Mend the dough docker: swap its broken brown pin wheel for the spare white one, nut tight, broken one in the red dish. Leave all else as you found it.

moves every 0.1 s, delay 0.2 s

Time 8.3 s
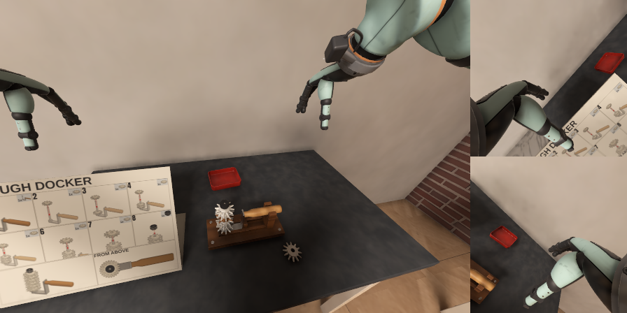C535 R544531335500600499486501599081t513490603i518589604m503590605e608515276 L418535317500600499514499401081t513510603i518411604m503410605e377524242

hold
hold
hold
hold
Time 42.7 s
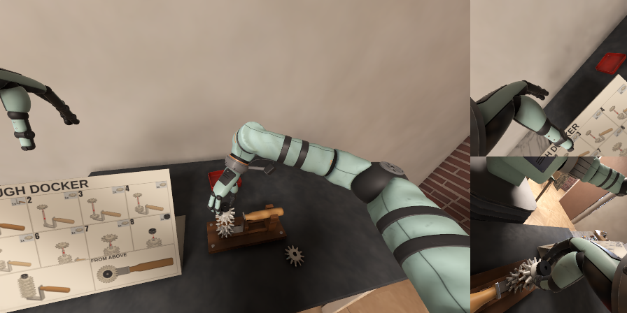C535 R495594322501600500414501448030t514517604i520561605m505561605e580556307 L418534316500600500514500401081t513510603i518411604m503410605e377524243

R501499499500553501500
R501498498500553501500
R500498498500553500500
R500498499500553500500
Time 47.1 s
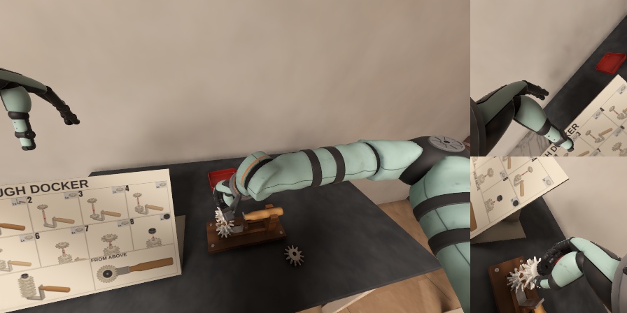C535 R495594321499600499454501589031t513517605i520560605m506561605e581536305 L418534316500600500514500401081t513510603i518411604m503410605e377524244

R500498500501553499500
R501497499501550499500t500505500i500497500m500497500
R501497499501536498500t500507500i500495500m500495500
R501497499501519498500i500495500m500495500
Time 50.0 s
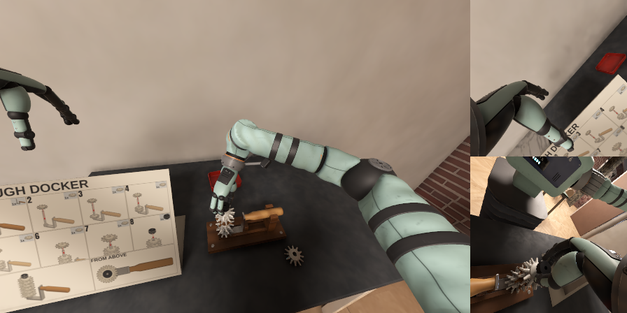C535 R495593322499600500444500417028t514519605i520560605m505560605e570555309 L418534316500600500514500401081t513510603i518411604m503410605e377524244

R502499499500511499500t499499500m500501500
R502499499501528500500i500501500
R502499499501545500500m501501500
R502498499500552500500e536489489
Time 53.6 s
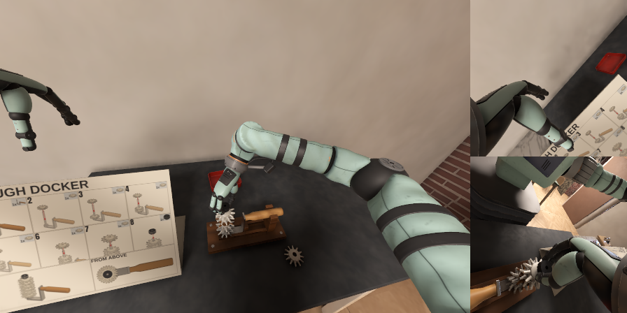C535 R496594322500600500438500421022t513523604i520557605m505557605e572554309 L418534316500600500514500401081t513510603i518411604m503410605e377524244

R501498499500509500500t499499500i500502500m500503500
R501498499500528500500t499499500i500503500m500503500
R501498499500545500500t500498500i500502500
R502499499500552500500
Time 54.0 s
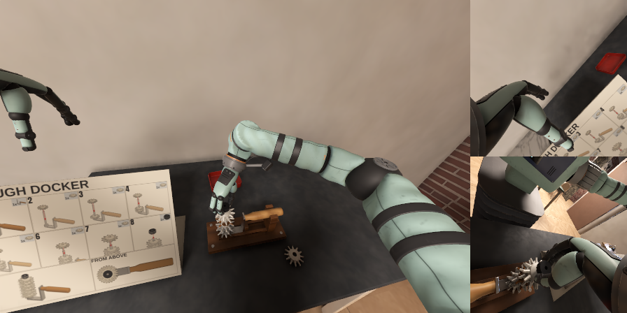C535 R495593322501600500427501432027t513520605i520559605m505560605e576554308 L418534316500600500514500401081t513510603i518411604m503410605e377524244

R502499499500553500500i500499500
R501498499501553500500t500499500i500500501
R500498498501553501500t499499500i500501500
R500498498500553501500
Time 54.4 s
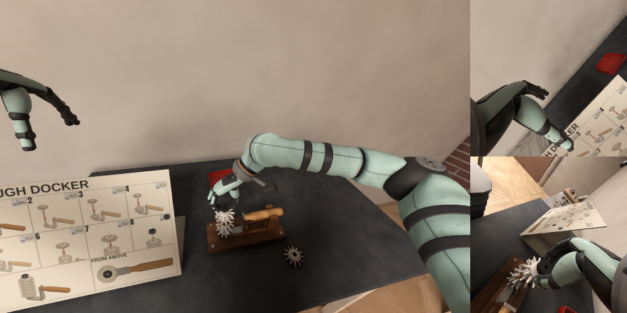C535 R495594322502600500400502507029t514519605i520560605m505561605e588547304 L418534316500600500514500401081t513510603i518411604m503410605e376524244

R500498499500553501500
R500499499501553500500
R500498499501554500500
R500498499501554500500
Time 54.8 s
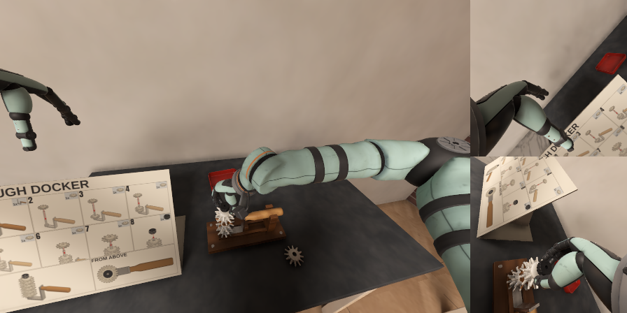C535 R495594322501600499436501577030t513518605i520561605m505561605e584537304 L418534317500600500514500401081t513510603i518411604m503410605e377524244

R500498499501553499500
R501498500501553498500
R501497500501551498500t500504499i500498500m500498500
R501497499502536498500t500506499i500496500m500495500
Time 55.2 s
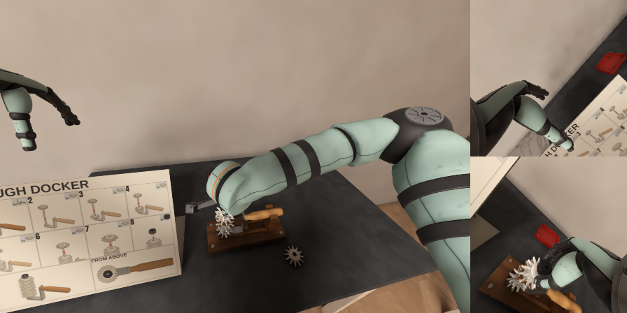C535 R495594322499600499513502599030t513518605i520561605m505561605e563524305 L418534316500600500514500401081t513510603i518411604m503410605e377524244

R501497499501518499500t500506500
R502498499500503499500i500496500m500495500
R502499499500490499500t500501500i500501500m500499500
R502499499500471500500t501506498i500498500m500498499
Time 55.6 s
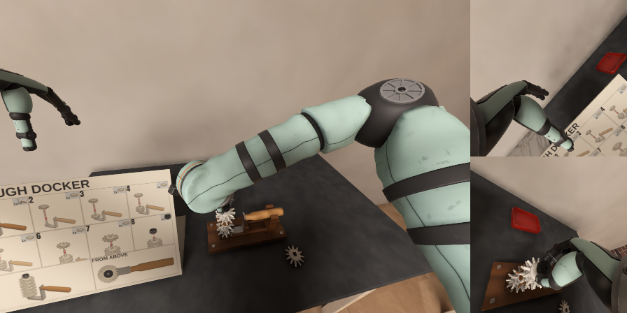C535 R496593322500600500545500590023t513521605i520558605m505557605e553518302 L418534317500600500514500401081t513510603i518411604m503410605e377524244

R501499499500455501500t501512497i499496499m500496498
R501499499500448501500t500513496i499494498m500494497
R502498499500447501500t500513496i499493498m500493497
R501498499500447501500m500493498
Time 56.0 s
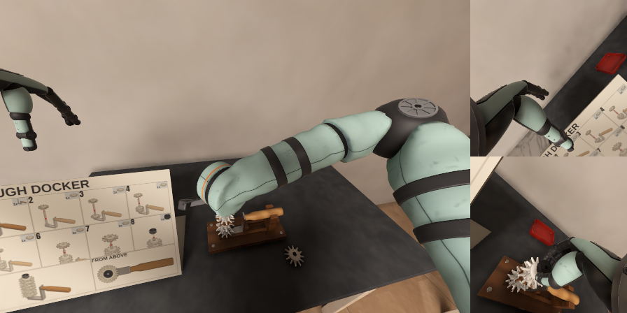C535 R495593322501600499486501599021t514523604i520557605m505557605e570528305 L418534316500600500514500401081t513510603i518411604m503410605e377524244

R500498499500446501500
R501498500500446501500
R501498500500447501500
R500498500500447501500
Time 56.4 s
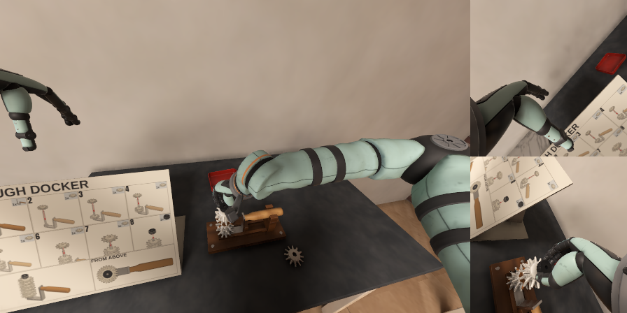C535 R495593321502600500418502557021t514523604i520557605m505556605e588540303 L418534316500600500514500401081t513510603i518411604m503410605e377524244

R500498500499447501500
R500498500499447501500
R500498499499447501500
R500498498499446501500
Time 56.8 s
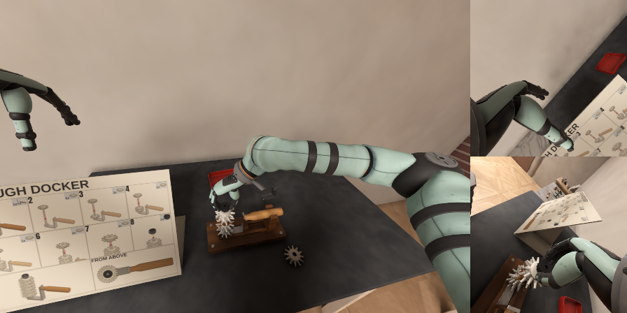C535 R496593322501600501402502480021t513523604i520557605m505556605e586550305 L418534316500600500514500401081t513510603i518411604m503410605e377524244

R499498498499450501500
R499498499499469500500
Rt499512497
R501498498500498500500
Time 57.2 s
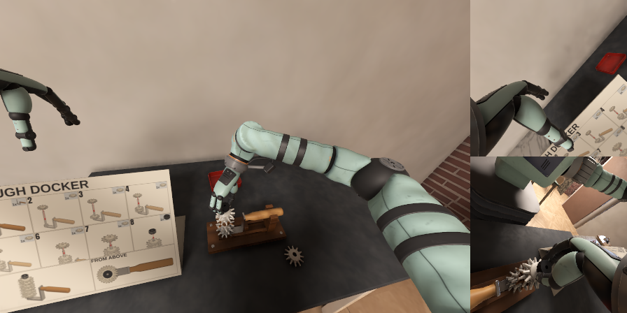C535 R496593322500600500436500423021t513523604i520557605m505556605e573554309 L418534316500600500514500401081t513510603i518411604m503410605e377524244

hold
hold
R500498499500496500500
R500498499500492500500
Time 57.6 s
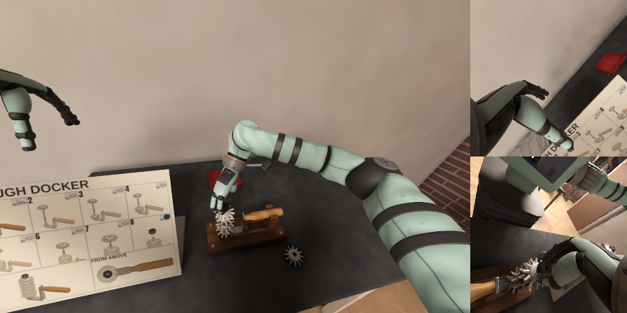C535 R495593322500600500437500422021t512523604i520556605m505556605e572554309 L418534316500600500514500401081t513510603i518411604m503410605e377524244

R501497499501494500500
R501496499
R501496499t502513496i500495499
R501496499
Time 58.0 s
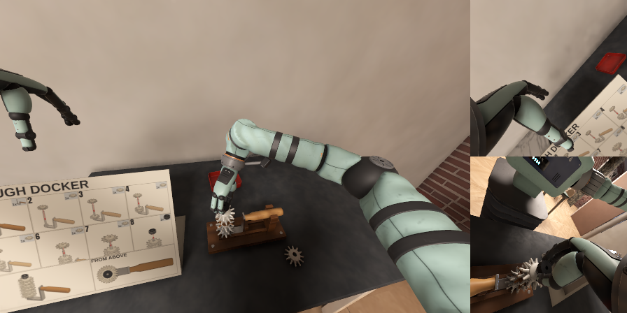C535 R496593322500600500444500417021t511523604i520556605m505556605e570553309 L418534316500600500514500401081t513510603i518411604m503410605e377524244

hold
hold
hold
hold
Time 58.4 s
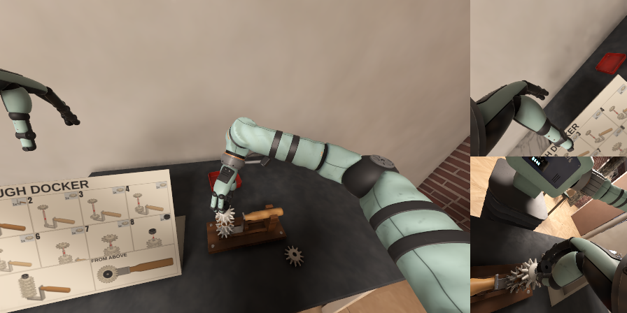C535 R495592322500600500444500417020t512523604i521557605m505556605e570553309 L418534316500600500514500401081t513510603i518411604m503410605e377524244

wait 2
R501488497500502500500
R501478493500506500500
R500484479500511500500
R500496466499516500500e523496495
R501504461499518500500
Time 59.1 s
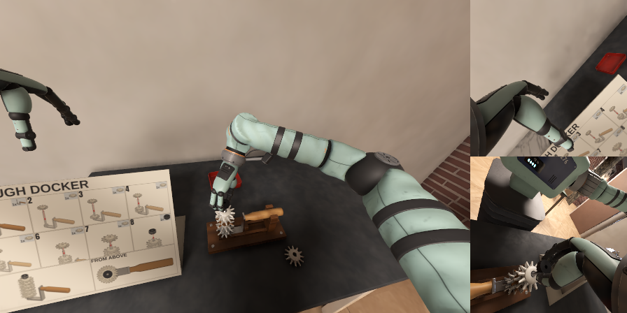C535 R495587319500600501438501421020t512524604i521557605m505556605e574550308 L418534316500600500514500401081t513510603i518411604m503410605e377524244

R501510461499518500500
R501519466500518500500
R500527471500517500500
R500532477499517501500t502512497i498493498
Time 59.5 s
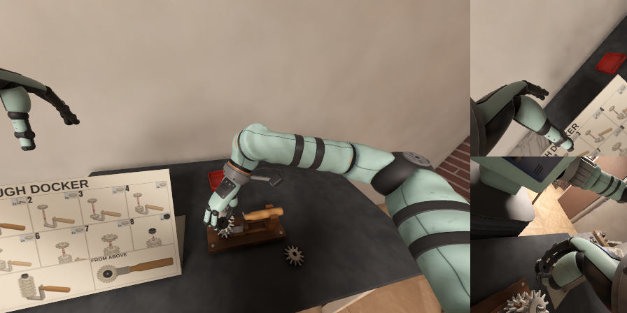C535 R495590303501600501419501441020t513524604i521557605m505556605e584550306 L418534316500600500514500401081t513510603i518411604m503410605e377524244

R501536484499518501500
R501538488500518501500
R501538491500517500500
R501538494500517500500
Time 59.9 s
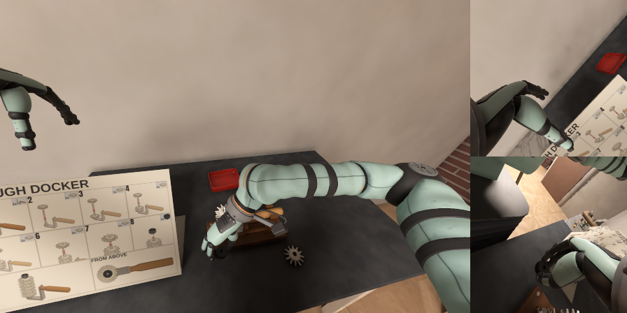C535 R495605295501600500406501465020t513523604i520557605m505556605e588557304 L418534316500600500514500401081t513510603i518411604m503410605e377524244

R501537496500517501500
R501530497500513501500
R501522498501508500500
R501515499501504500500
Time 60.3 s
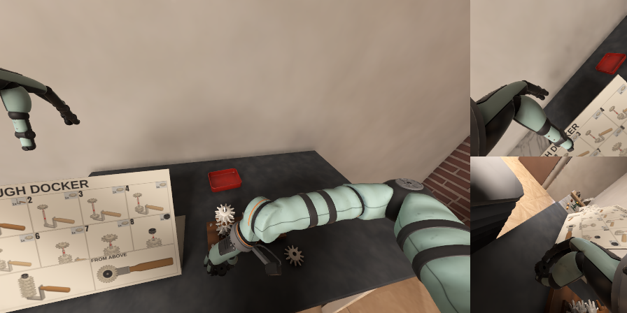C535 R495622292500600499401500489020t513523604i520557605m505556605e590567302 L418534316500600500514500401081t513510603i518411604m503410605e377524244

R501509499t500508498i499496499m500496498
R500504499t500503500i500499500m500499500
Rt500499500i500501500m500501500
Rt500499500m500502500
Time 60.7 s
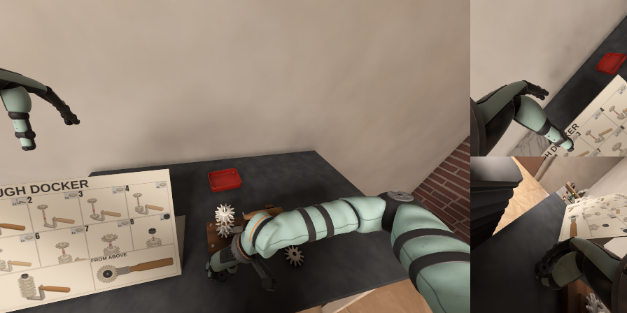C535 R495629292500600500400500495021t513523604i520557605m505555605e590571301 L418534316500600500514500401081t513510603i518411604m503410605e377524244

Rt500499500i500502500m500502500
Rt500498500i500503500m500503500
R501499499t500495500i500506500m500506500
Rt500494500
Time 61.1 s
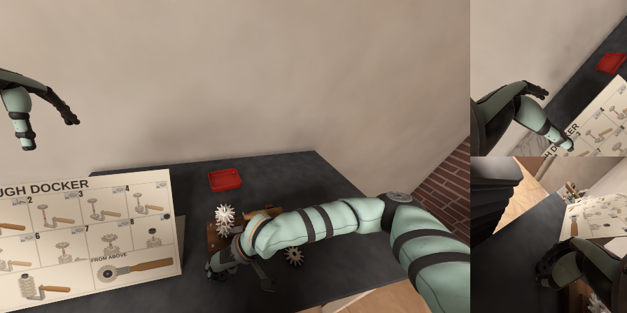C535 R495629292500600500400500495025t513521604i520559605m505558605e590572301 L418534316500600500514500401081t513510603i518411604m503410605e377524244

Rt500496500i500502500
Rm501502500
Rt500499500
hold
hold
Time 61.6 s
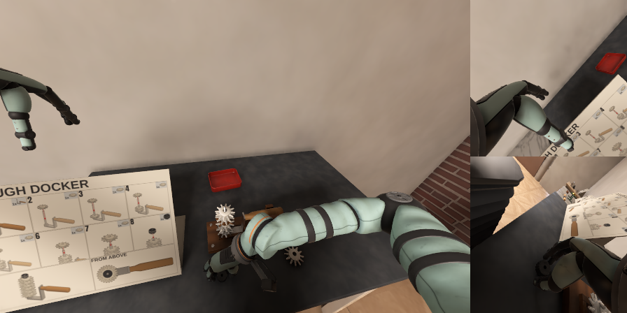C535 R495629292500600500400500495035t513516604i520563605m506564605e590572301 L418534316500600500514500401081t513510603i518411604m503410605e377524244

R501485499500502500500t500494500i500506500m500505500
R500470500500504500500t500491500i500510500m500509500
R500460502500509500500
R500456503500515500500
R500455507500517500500
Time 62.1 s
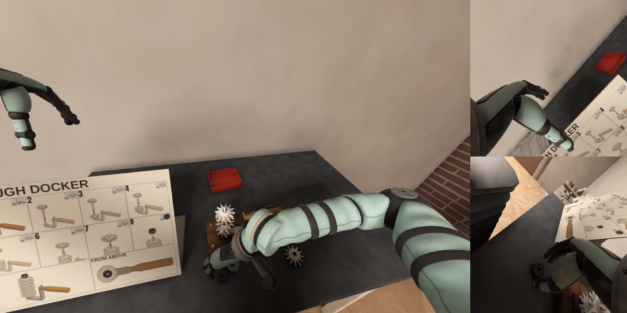C535 R495620293500600500400500500047t513510604i520570605m506569605e590564302 L418534316500600500514500401081t513510603i518411604m503410605e377524244

R500457513500518500500
R500460519500518500500
R501464526500518500500
R500470532500517499500
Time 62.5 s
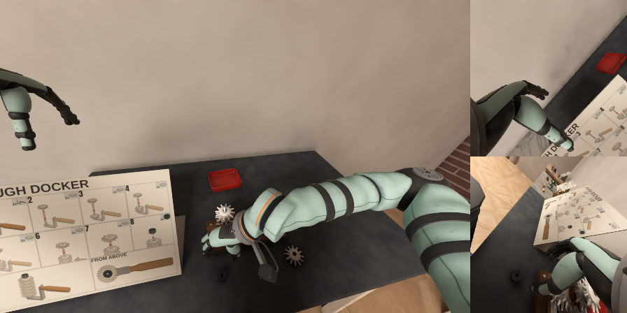C535 R495601298500600500404500527053t513507604i520573605m506572605e590550303 L418534316500600500514500401081t513510603i518411604m503410605e377524244

R500475537501517499500
R500481538501517500500
R501487535501516501500
R501500522501512500500
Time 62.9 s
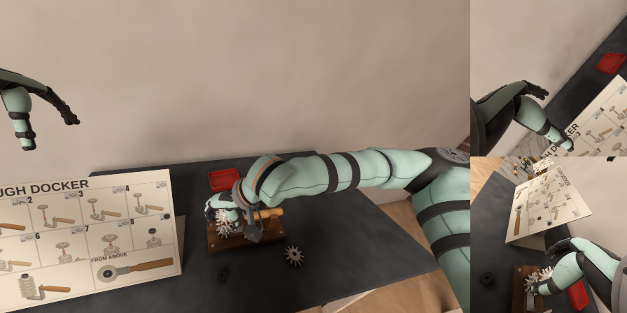C535 R495589313501600500414501551053t513507604i520573605m506572605e588542303 L418534316500600500514500401081t513510603i518411604m503410605e377524244

R501511508501507500500
R501509501501503500500
hold
R500499499500500500500
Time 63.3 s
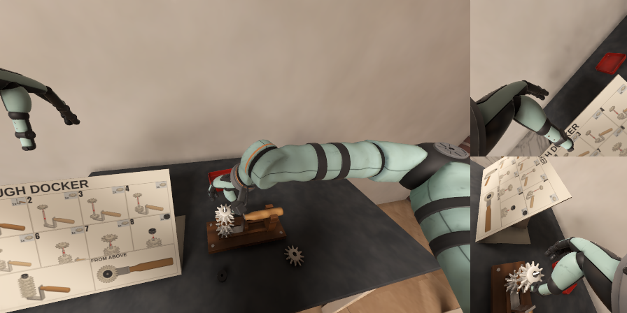C535 R495590321500600500423500564053t513507604i520573605m506572605e587543304 L418534316500600500514500401081t513510603i518411604m503410605e377524244

hold
hold
hold
hold
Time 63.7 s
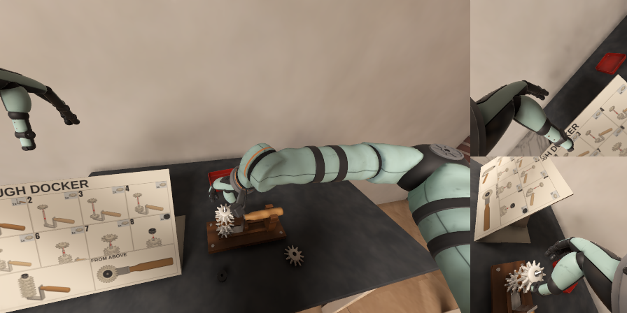C535 R494591321500600500423500564053t513507604i520573605m506572605e587543304 L418534316500600500514500401081t513510603i518411604m503410605e377524244

hold
R501505499
R501512498
R501512498500501501500
R501509499
R501507499
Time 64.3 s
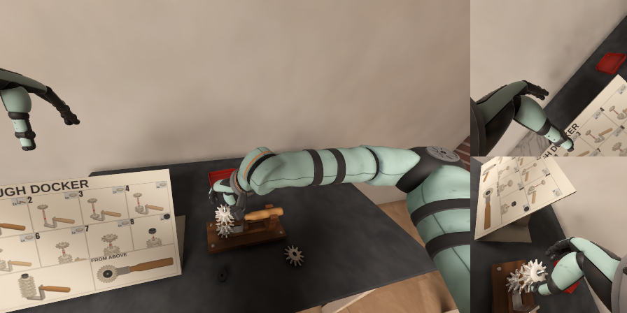C535 R494594321500600500424500565053t513507604i520573605m506572605e587546304 L418534316500600500514500401081t513510603i518411604m503410605e377524244

R501505499
R501502499
hold
hold
